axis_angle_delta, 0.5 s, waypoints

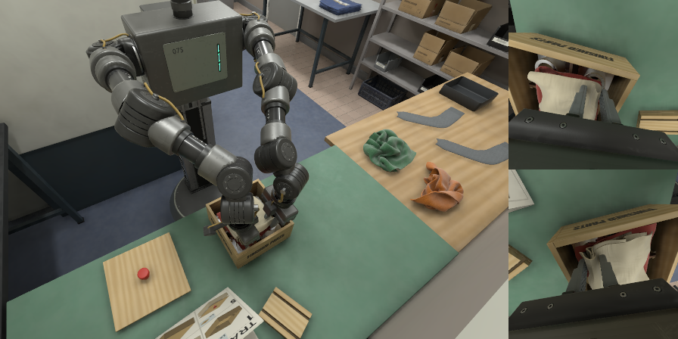R 649 -115 935, -9 14 -99, -100 -3 9, 24. L 648 -17 934, -8 -14 -99, 100 2 -9, 24. Base. Camera 931 -283 1639, -53 36 -77, 52 85 4

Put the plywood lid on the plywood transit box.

right position: 1.9 0.0 6.2; rotation: 0.03 -1.00 0.01 5.0
left position: 1.9 0.0 6.2; rotation: 0.08 -1.00 -0.01 5.0
base: 0.0 0.0 0.0
